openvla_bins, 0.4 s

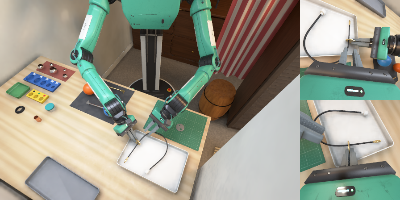R -81 205 844, 43 82 38, -61 58 -54, 3. L -7 156 814, -64 67 38, -73 -68 -1, 17. Base. Camera 842, 0 -58 -81

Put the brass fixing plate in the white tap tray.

131 125 130 96 109 143 0 144 96 103 128 128 128 39 128 128 128
